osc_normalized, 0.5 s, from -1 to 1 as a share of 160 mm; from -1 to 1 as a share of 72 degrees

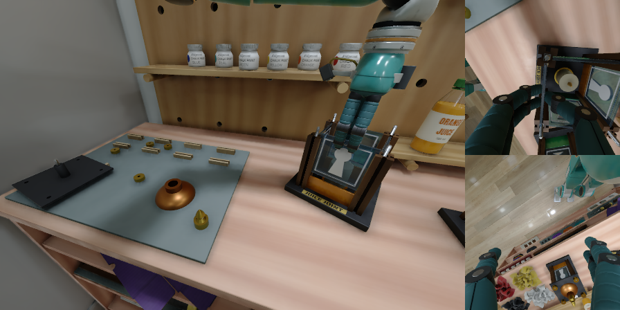R 270 -326 386, 0 0 -100, 0 100 0, 126, tips 0 -75 146, 12 74 147, -12 74 147. L 534 113 164, -5 0 -100, 100 5 -5, 0, tips 0 10 145, 12 -7 146, -12 -7 146. Base. Head 45 32. Camera 172 63 317, 60 60 -53, 71 -71 0

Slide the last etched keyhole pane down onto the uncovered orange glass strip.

[0.000, 0.000, 0.000, 0.000, 0.000, 0.000, -1.00, 0.000, 0.000, 0.000, 0.000, 0.000, 0.000, 0.000, 0.000, 0.000, 0.000, -0.001, -0.058, 0.000, 0.000, 0.000, 0.95, 0.000, 0.065, 0.026, 0.000, -0.059, 0.020, 0.000, -0.053, 0.021, 0.000, 0.000, 0.000, 0.000, 0.000]
